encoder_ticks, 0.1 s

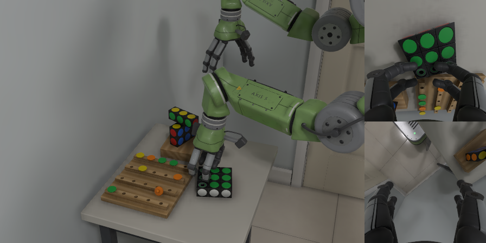R joints 9 -25 84 55 118 150 59, 460 -260 966, 0 0 -100, 65 76 0, 126, tips 18 -74 147, 18 74 147, -18 74 147, -18 -74 147. L joints -22 -35 72 55 27 -103 -38, 431 79 811, 13 4 -99, 5 100 5, 29, tips 19 23 131, 18 -22 130, -18 -23 131, -18 23 130. Torso joints 750. Base. Camera 156 949 1518, 31 -80 -52, -94 -35 -2
2154,1758,3006,2675,3390,3758,2725,126,18,-74,147,18,74,147,-18,74,147,-18,-74,147,1796,1655,2863,2671,2357,871,1611,29,19,23,131,18,-22,130,-18,-23,131,-18,23,130,750,0,0,2048

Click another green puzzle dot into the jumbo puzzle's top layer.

2154,1756,3008,2676,3390,3759,2724,126,18,-74,147,18,74,147,-18,74,147,-18,-74,147,1804,1655,2876,2674,2361,855,1611,33,19,23,132,18,-26,134,-18,-23,131,-18,22,130,750,0,0,2048
